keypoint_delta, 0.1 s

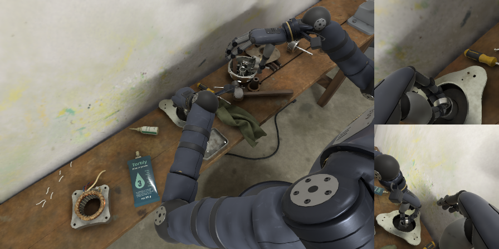R 163 577 581, -46 87 -18, -89 -45 10, 96, tips 15 -12 123, 21 106 124, 4 106 125, -13 107 122, -28 104 102. L -19 742 531, -5 99 9, 51 11 -85, 5, tips 15 -37 125, 24 -56 126, 7 -57 126, -10 -40 62, -21 -40 56. Base. Camera 783, -3 85 53, 100 3 0

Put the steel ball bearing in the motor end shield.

R500500500 L500500500497498505503500496t502487496i498507498m500507497r500500497l500500499 B500500500
